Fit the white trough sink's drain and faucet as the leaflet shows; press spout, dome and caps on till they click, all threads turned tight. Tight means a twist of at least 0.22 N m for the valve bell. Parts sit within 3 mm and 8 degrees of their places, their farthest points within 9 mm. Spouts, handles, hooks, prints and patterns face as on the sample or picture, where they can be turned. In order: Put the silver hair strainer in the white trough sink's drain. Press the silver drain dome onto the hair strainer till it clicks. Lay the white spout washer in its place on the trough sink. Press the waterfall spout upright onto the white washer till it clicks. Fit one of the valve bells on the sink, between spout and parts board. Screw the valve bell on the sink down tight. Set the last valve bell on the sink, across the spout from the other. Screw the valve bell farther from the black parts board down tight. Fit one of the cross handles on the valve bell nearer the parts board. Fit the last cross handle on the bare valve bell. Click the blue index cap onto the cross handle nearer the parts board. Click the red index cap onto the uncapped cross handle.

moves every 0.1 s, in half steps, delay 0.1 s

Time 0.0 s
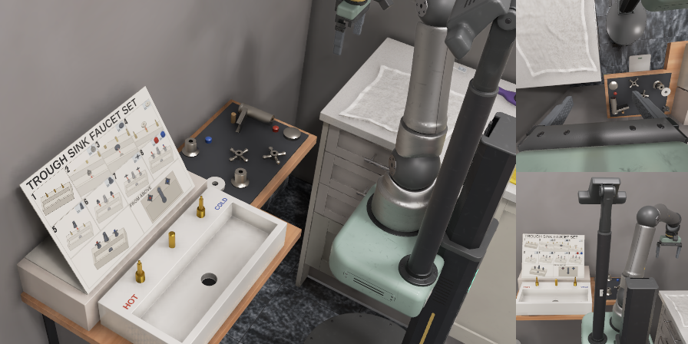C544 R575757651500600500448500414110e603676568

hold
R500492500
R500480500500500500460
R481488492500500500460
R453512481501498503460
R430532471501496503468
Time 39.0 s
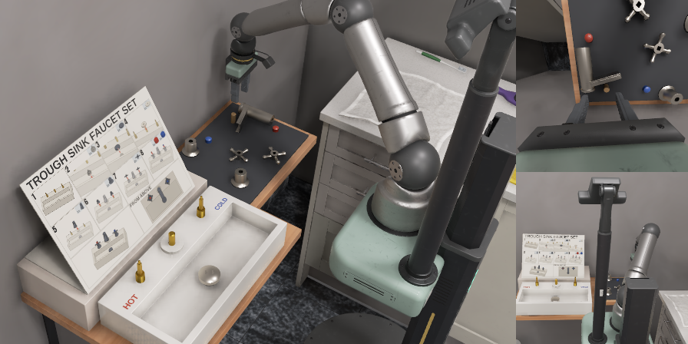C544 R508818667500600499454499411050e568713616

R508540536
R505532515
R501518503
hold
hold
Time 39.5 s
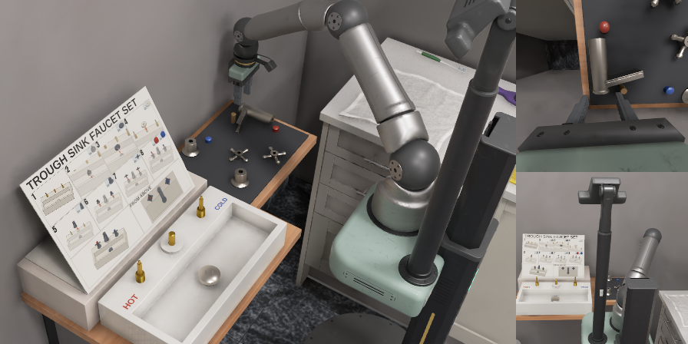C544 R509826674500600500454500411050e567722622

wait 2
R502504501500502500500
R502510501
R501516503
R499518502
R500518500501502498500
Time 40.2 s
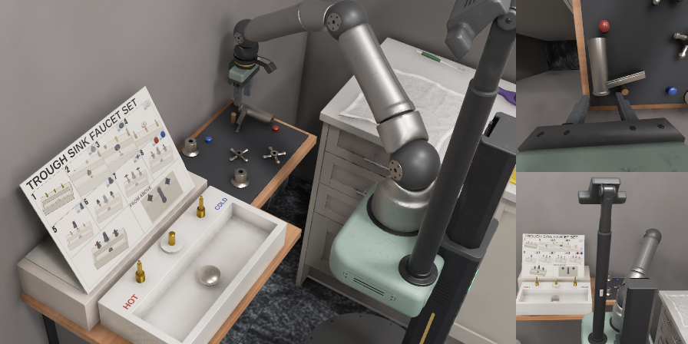C544 R509828674500600500454500411050e567723622

R500516500
R500516500
R500518500
R500518500
R500518500
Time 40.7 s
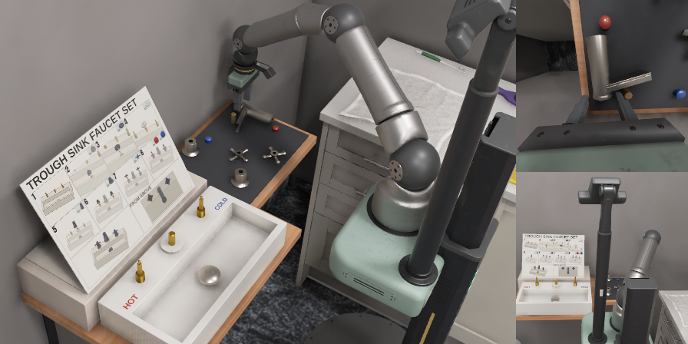C544 R509832674501600500453501412050e566725623

R500518500
R500516500
R500514500
R500512500
R500508500
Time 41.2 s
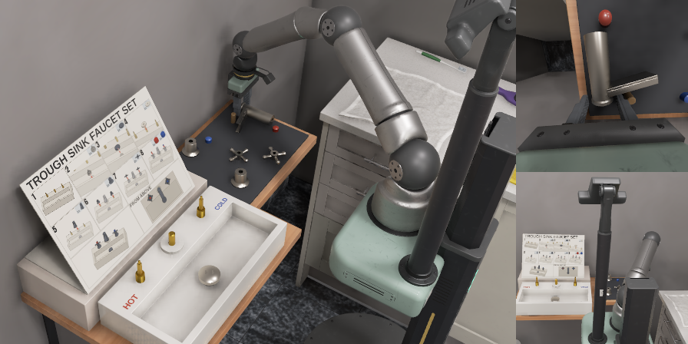C544 R509837674501600500453501412050e565728624

hold
hold
R500500500500500500497
hold
R500500500500500500497
hold
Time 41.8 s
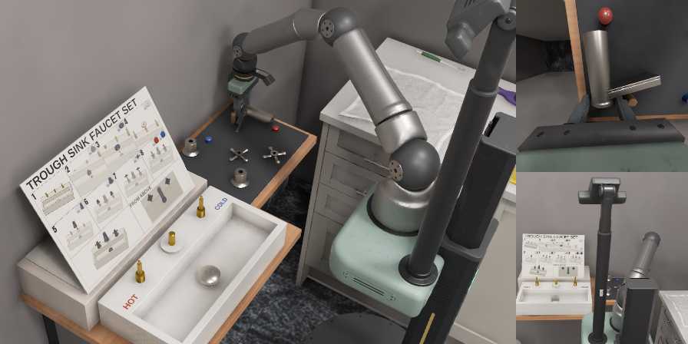C544 R509838674501600500453501412047e564728624

R500500500500500500497
hold
R500500500500500500497
hold
R500500500500500500497
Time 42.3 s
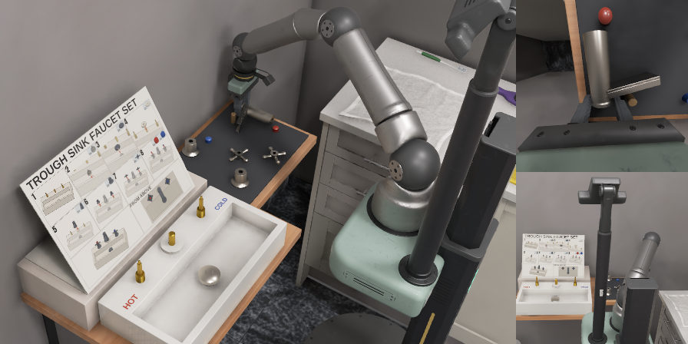C544 R509838674501600500453501412040e564728624

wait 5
R500494500
R500488500
R500482500
R500482500
R500480500
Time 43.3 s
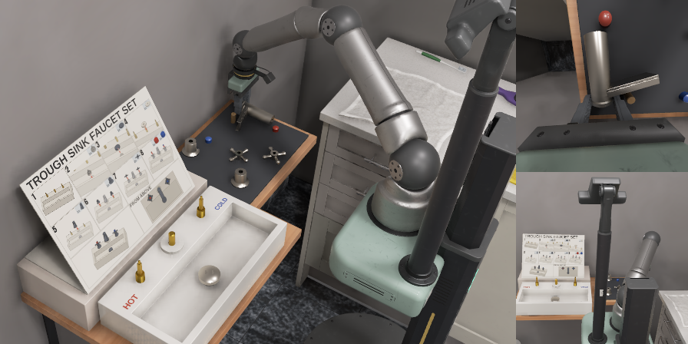C544 R509836674501600500453501412039e565727623

R500478500
R500478500
R500482500
R500482500
R500480500
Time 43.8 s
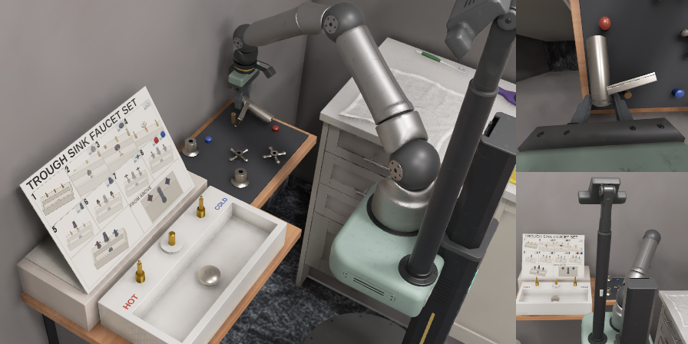C544 R509831674500600500453501412039e566724622

R500480500
R498480499e509494501
R498482499
R499482502
R499480502
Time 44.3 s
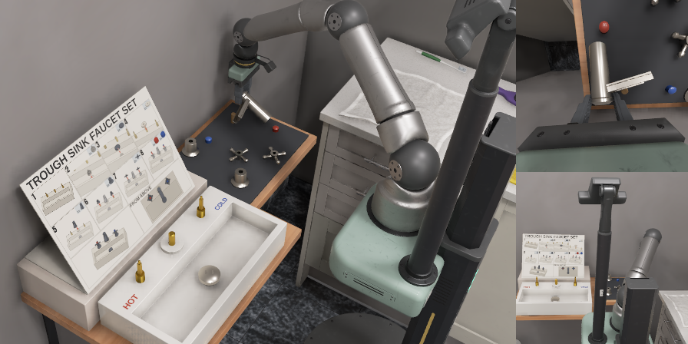C544 R509826674501600500453501412039e567722622

R500480500
R501480498
R500480500
R500480500
R500482500
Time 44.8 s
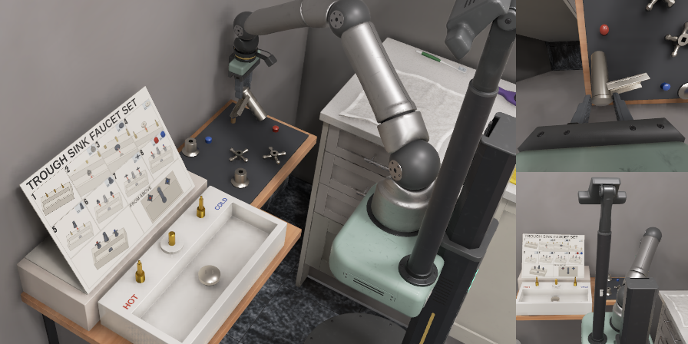C544 R509821674500600500453501412039e568720621

R500482500
R500480500
R500480500
R500480500
R500482500
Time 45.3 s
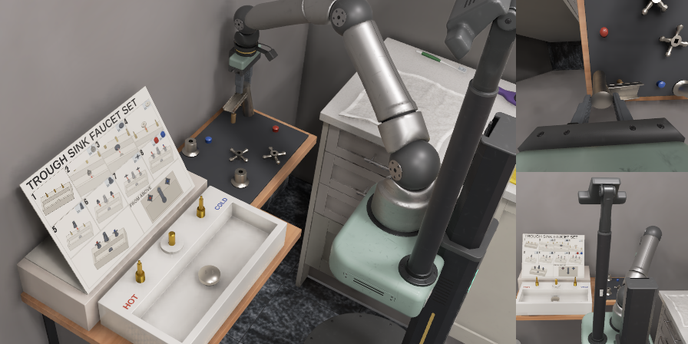C544 R509816674500600500453501412039e569718619

R500484500
hold
R500496500
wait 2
R500498500500500500490
R500498500500500500490
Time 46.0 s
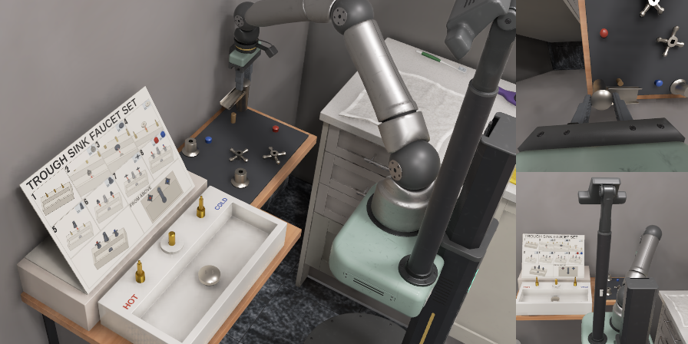C544 R509814674501600500453501412039e569717619

R500498500500500500490
hold
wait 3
R499484497
R498468492500498500500
R492454468500490500500
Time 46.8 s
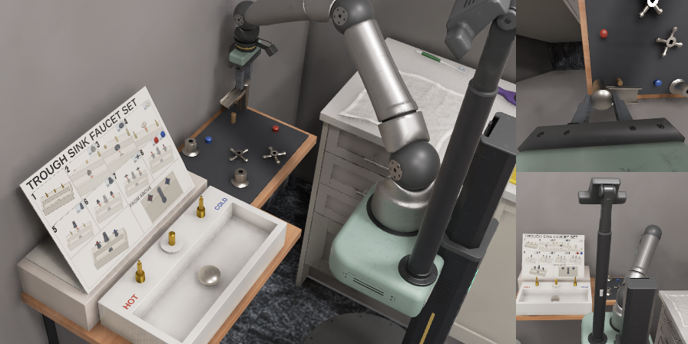C544 R509812674501600500453501412038e569716618

R487450444500480500500
R480454420501474498500
R477462407501470498500
R474468400499468497500
R474468400499468497500
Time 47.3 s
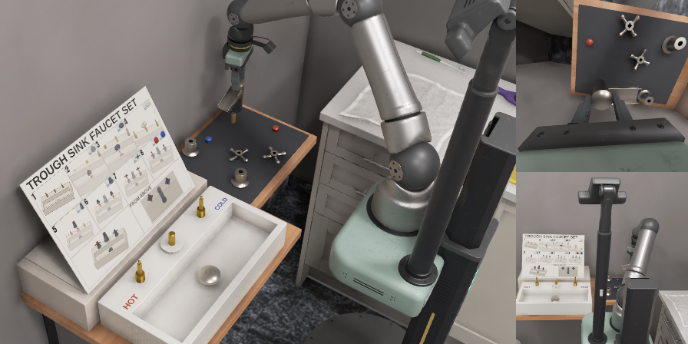C544 R504800655501600501474502404038e571705609

R474470400499468497500
R473470399499468497500
R474468400499470497500e501474465
R474468400499468497500
R475468403499468497500
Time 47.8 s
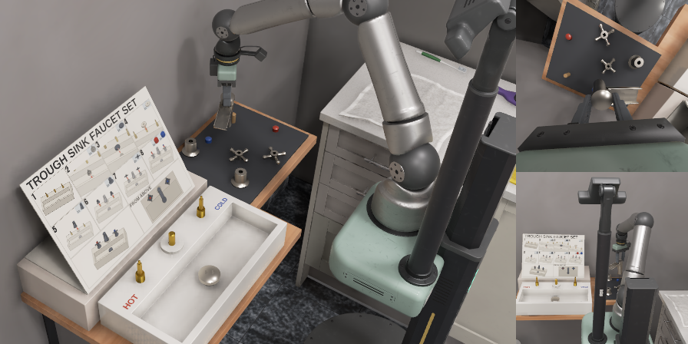C544 R497792627504600502504502400038e571695597

R474470400499468497500
R474468400498468499500
R473468402497468498500
R473470402498468496500
R473470402499468497500
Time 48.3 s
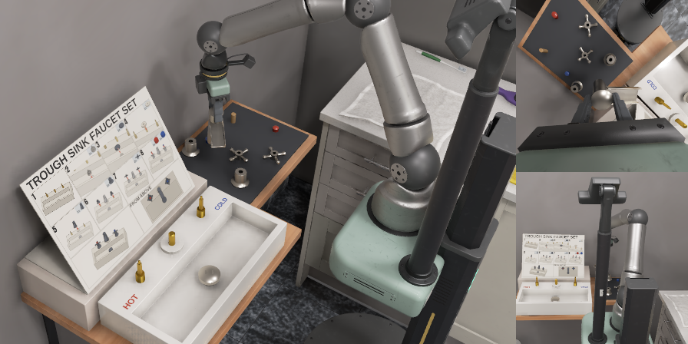C544 R490784600505600502534500406038e570690587

R476468401499470497500
R474470400499468497500
R473476399498468496500
R474480397498468496500
R474484397497468498500e468514484
